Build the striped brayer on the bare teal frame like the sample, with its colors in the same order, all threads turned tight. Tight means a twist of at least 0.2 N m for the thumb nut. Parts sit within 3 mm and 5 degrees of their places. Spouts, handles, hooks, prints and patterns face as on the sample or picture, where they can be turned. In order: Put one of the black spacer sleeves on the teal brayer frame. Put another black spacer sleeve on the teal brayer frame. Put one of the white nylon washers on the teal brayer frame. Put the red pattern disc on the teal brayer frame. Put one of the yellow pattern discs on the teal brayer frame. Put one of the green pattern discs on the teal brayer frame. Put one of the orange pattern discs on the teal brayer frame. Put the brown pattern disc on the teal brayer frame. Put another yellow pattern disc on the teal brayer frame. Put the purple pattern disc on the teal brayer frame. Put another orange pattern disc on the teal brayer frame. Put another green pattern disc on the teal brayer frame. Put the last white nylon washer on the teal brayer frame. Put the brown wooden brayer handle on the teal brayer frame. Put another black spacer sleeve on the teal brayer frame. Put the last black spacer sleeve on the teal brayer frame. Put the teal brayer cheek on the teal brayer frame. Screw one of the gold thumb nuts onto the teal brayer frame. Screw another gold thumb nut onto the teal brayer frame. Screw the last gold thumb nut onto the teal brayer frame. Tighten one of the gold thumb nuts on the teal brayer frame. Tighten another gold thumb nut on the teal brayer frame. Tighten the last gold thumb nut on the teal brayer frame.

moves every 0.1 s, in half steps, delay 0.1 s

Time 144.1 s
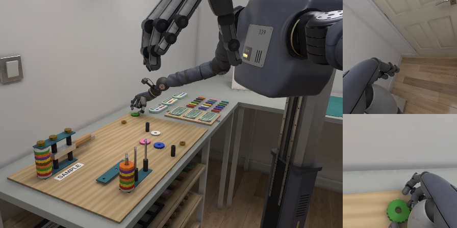C521 R457642617463588472439500580036t515512612i515582612m506544574r490541566l478539559e562569592 L509522343500600500596500529096t515512623i521394624m504394625r487393622l472396602e592524335

hold
R499512498t500500501i500500501
R497524497
R497528497
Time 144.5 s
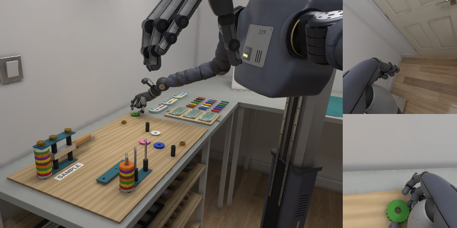C521 R457642618462588472440500580036t515512612i515582613m506544574r490541566l478539559e562570591 L509522343500600500596500529096t515512623i521394624m504394625r487393622l472396602e592524335

R499524498
R499514498
hold
hold
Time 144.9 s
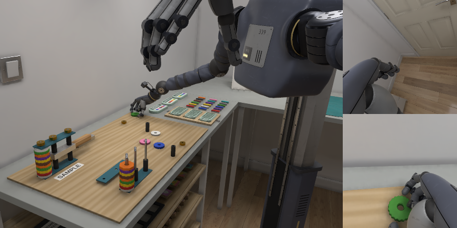C521 R457646617462588472440500580036t515511612i515582613m506544574r490541566l478539559e559571590 L509522343500600500596500529096t515512623i521394624m504394625r487393622l472396602e592524335

Rt500499500
Rt501504495i501496494
Rt501505494i501495494
Ri500495496
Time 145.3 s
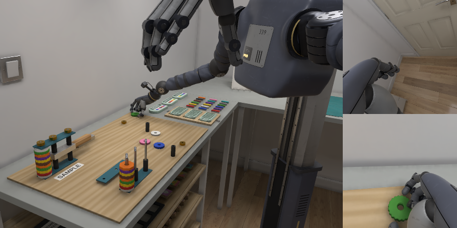C521 R457647617462588472440500580035t516512611i516581612m506544574r490541566l478539559e559571590 L509522343500600500596500529096t515512623i521394624m504394625r487393622l472396602e592524335

Rt500505498i500496499
Rt500505500i500495500
Rt500501500i500499500
Rt500504499i500496498m500500498r500500499l501500499
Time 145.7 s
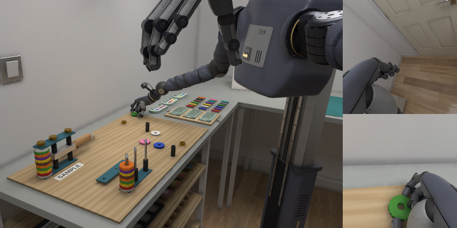C521 R457647617462588472440500580027t516518607i516576608m506544574r490541566l478539559e559572589 L509522343500600500596500529096t515512623i521394624m504394625r487393622l472396602e592524335

Rt500507498i501493497m500500497r500500497l501500497
Rt500508498i501492497m500500497
Rt501508498i501492498m500500497r500500497l501500497
R500496500m500500497r500500497l501501497
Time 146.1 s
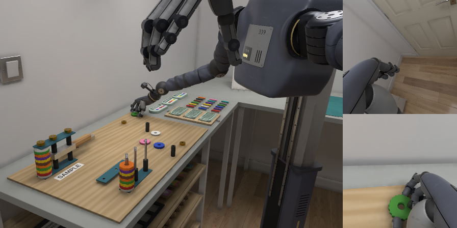C521 R457647617462588472440500580026t516519606i516575607m506544571r490541563l479539557e559572589 L509522343500600500596500529096t515512623i521394624m504394625r487393622l472396602e592524335

R501484497m500500497
R501472491500498500500m500500497r500500497l500500498e514488510
R503470471500494500500m500500497l500500498e522490509
R505470449500490500500m500500497r500501497e528498501
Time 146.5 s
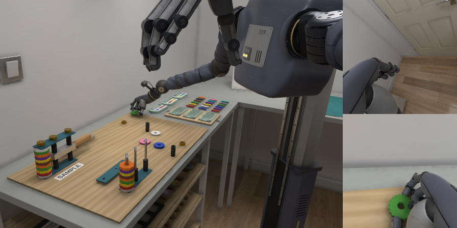C521 R457644616463588471440500580025t517519606i516576607m506544568r490540560l479540554e561571590 L509522343500600500596500529096t515512623i521394624m504394625r487393622l472396602e592524335

R507472423500486500500e533508492
R509474406500484500500m500501497l500501499e534510488
R508476396500482500500r499501498e531512487
R508474396500482500500e525512487
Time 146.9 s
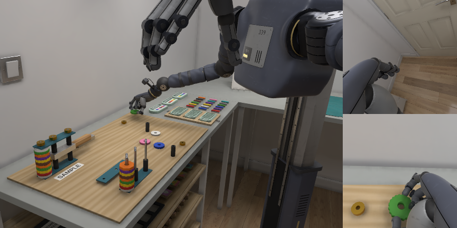C521 R458639601465588468433500574025t517519606i516576607m506544564r490541558l479540552e568572589 L509522343500600500596500529096t515512623i521394624m504394625r487393622l472396602e592524335

R510476395500482500500e521512486
R510476395498482501500r500501499l500501499
R508476396498480501500
R507474394500480500500
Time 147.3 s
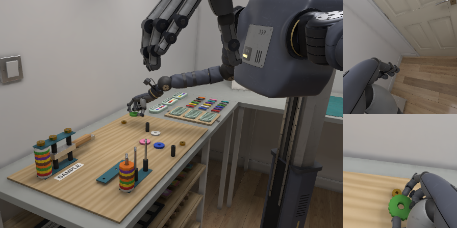C521 R460634581469588465425500566026t517519606i516576607m506545563r490542556l479541551e573575586 L509522343500600500596500529096t515512623i521394624m504394625r487393622l472396602e592524335

R508474396500480500500
R510476395497482499500
R510476395497482499500e490514489
R508474396500482500500e483514489
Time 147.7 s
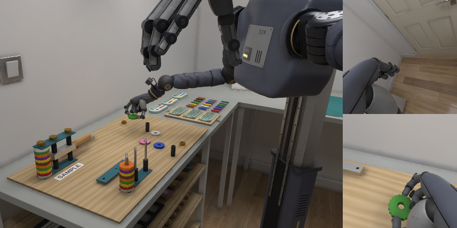C521 R462628556475588460415500553026t517519606i516576607m506545563r490543556l478542551e573578582 L509522343500600500596500529096t515512623i521394624m504394625r487393622l472396602e592524335

R508474396500480500500
R507474394500480500500
R509476393498482501500
R510474395498482501500
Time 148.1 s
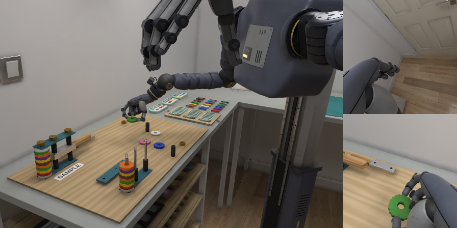C521 R464623533481589458409500541026t517519606i516576607m506545563r490543556l478542551e569582579 L509522343500600500596500529096t515512623i521394624m504394625r487393622l472396602e592524335

R508474396500482500500
R508474396500482500500
R508476396500480500500e455524463
R508474396500480500500e452524460
